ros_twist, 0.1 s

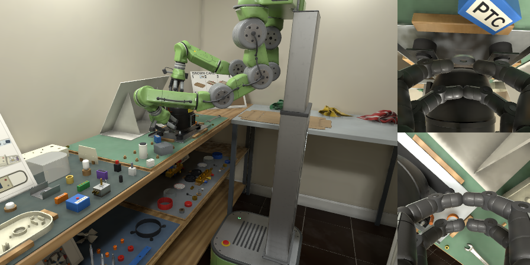R 524 8 996, 13 12 -98, 70 -71 1, 0, tips 18 -7 130, 18 6 130, -18 11 129, -18 -7 129. L 430 231 881, -1 -71 -71, 100 0 -1, 21, tips 18 18 131, 18 -19 132, -18 -7 130, -18 6 130. Base. Camera -214 1314 1248, 39 -87 -29, -91 -42 2

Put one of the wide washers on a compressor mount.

right_twist: {linear: {x: 0.000, y: 0.000, z: 0.000}, angular: {x: 0.00, y: 0.00, z: 0.00}}
right_gripper: {position: 0.000}
right_thumb: {thumb_x: 0.000, thumb_y: 0.000, thumb_z: 0.000}
right_index: {index_x: 0.000, index_y: 0.000, index_z: 0.000}
right_middle: {middle_x: 0.000, middle_y: 0.000, middle_z: 0.000}
right_ring: {ring_x: 0.000, ring_y: 0.000, ring_z: 0.000}
left_twist: {linear: {x: 0.022, y: 0.053, z: 0.057}, angular: {x: 0.17, y: 0.09, z: 0.26}}
left_gripper: {position: 0.007}
left_thumb: {thumb_x: 0.000, thumb_y: 0.000, thumb_z: 0.000}
left_index: {index_x: 0.000, index_y: 0.000, index_z: 0.000}
left_middle: {middle_x: 0.000, middle_y: 0.000, middle_z: 0.000}
left_ring: {ring_x: 0.000, ring_y: 0.000, ring_z: 0.000}
cmd_vel: {linear: {x: 0.000, y: 0.000}, angular: {z: 0.00}}
